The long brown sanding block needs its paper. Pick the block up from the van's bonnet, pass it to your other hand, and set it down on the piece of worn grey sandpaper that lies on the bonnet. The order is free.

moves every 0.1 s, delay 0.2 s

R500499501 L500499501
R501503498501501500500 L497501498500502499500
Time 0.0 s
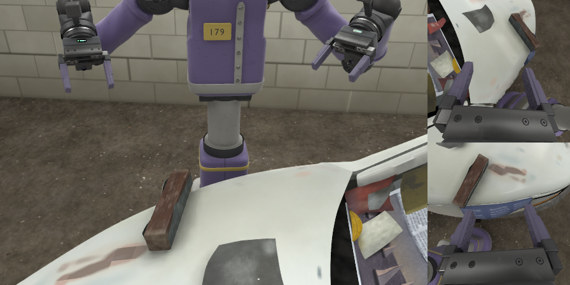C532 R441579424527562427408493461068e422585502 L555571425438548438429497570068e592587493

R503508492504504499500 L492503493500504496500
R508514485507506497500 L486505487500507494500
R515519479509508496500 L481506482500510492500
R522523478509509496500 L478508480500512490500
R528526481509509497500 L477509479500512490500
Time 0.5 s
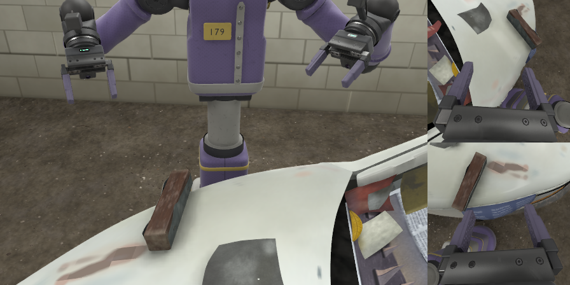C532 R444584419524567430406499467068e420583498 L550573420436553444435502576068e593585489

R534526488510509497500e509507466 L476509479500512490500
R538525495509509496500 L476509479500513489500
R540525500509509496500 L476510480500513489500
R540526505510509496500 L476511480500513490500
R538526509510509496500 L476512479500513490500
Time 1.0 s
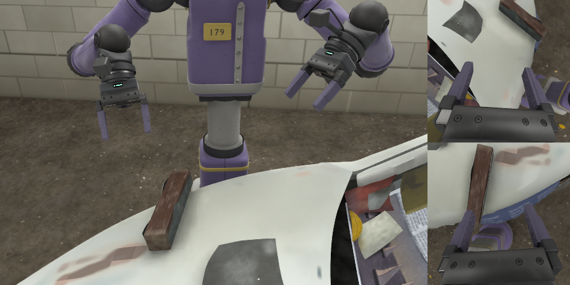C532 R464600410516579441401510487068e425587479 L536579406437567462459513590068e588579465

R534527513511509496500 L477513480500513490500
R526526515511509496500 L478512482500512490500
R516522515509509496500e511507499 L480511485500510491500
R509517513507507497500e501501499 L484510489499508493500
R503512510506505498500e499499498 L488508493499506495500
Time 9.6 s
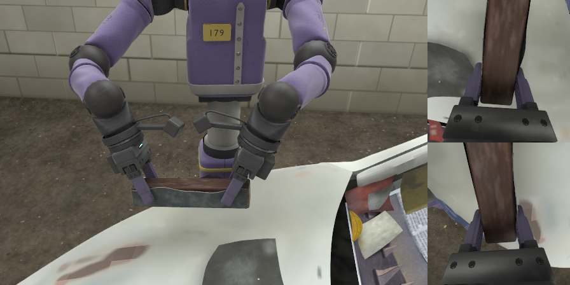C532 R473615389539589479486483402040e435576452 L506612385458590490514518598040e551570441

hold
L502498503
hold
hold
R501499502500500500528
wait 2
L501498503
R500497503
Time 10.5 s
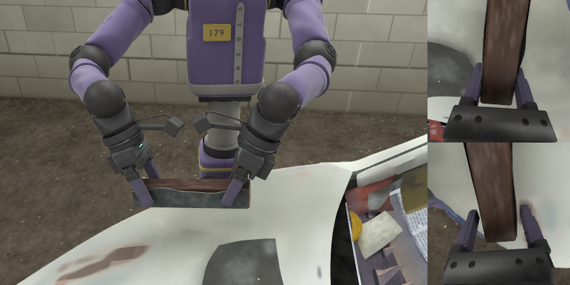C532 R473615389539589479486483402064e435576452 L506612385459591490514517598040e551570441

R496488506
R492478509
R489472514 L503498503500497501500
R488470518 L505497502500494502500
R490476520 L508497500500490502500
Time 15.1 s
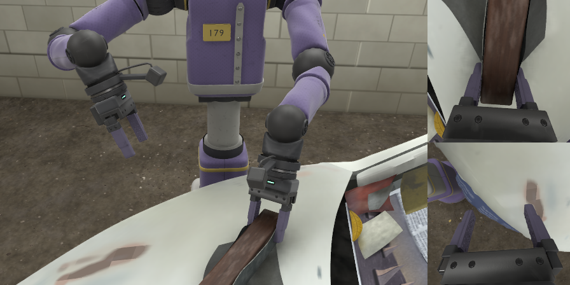C532 R466598402539590479487483402068e422570461 L521621370482588456418511556046e551575444

hold
hold
L501496504
L503486508
L505476513
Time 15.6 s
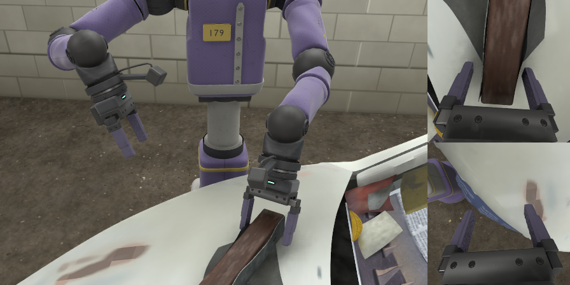C532 R466598402539590479487483402068e422570461 L521621370482588456418511556068e551575444

L507470516
L508468517
L507470515
L505475512
L504481510
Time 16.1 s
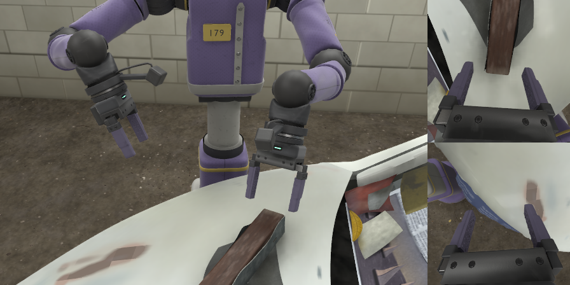C532 R466598402539590479487483402068e422570461 L524605377482588455418511556068e562576446

L503487507
L502493504
hold
hold
hold
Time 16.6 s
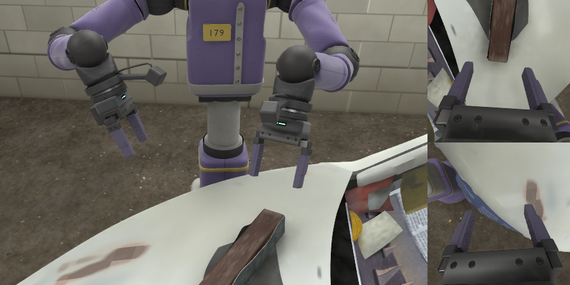C532 R466598402539590479487483402068e422570461 L525600380482588456418511556068e564575446

hold
hold
L501500501
hold
hold
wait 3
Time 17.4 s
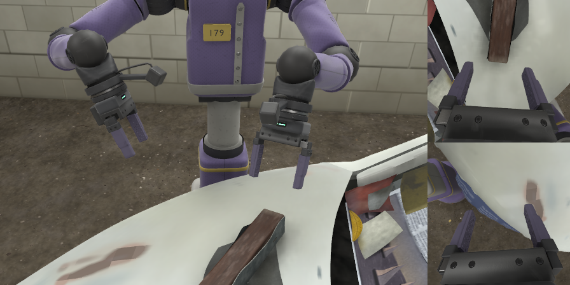C532 R466598402539590479487483402068e422570461 L525600379482588456418511556068e564574446

hold
hold
hold
hold
hold
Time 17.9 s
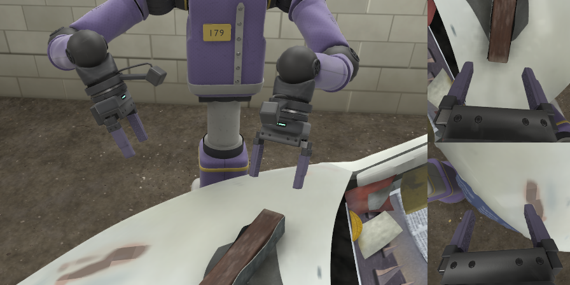C532 R466598402539590479487483402068e422570461 L525600379482588456418511556068e564574446

done
